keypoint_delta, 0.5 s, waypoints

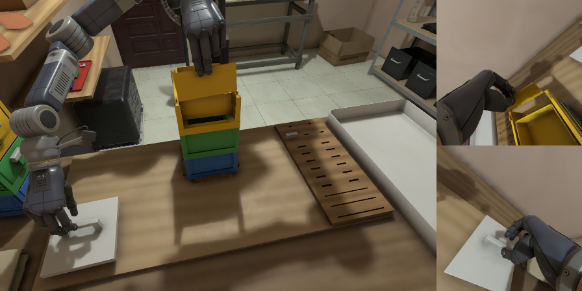R -360 516 280, 1 100 -9, 23 -9 -97, 26, tips 15 26 124, 23 67 125, 6 67 125, -10 41 66, -22 39 60. L -36 242 479, 14 99 -6, -20 9 97, 0, tips 15 -40 124, 25 -53 125, 7 -53 125, -11 -43 56, -22 -42 51. Base. Camera 627, -2 70 71, 100 2 0

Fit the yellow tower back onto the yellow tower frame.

R500500500502500496500501505t500499500i500501500m499500500r500500499l500500500 L500514500499500504501500496t503482493i497509497m498509496r500500500l500500500 B500500500
